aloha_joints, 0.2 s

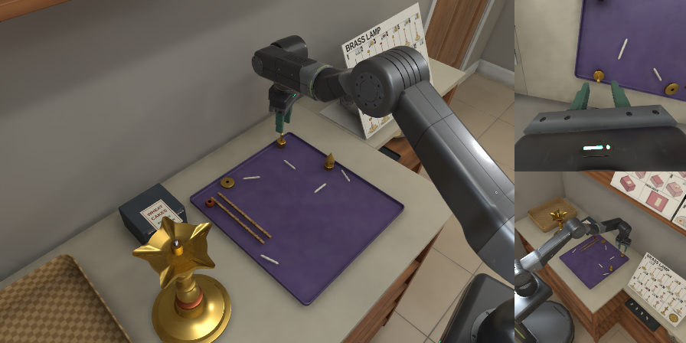R joints 16 77 26 0 77 -28, 766 -265 98, 0 0 -100, -21 98 0, 41. Torso joints 503. Base. Camera 265 489 835, 43 -54 -72, -78 -63 1
[0.273, 1.338, 0.453, 0.004, 1.344, -0.482, 0.37, 0.503, 0.000, 0.000, 0.000]

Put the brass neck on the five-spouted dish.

[0.279, 1.363, 0.413, 0.000, 1.364, -0.489, 0.37, 0.503, 0.000, 0.000, 0.000]
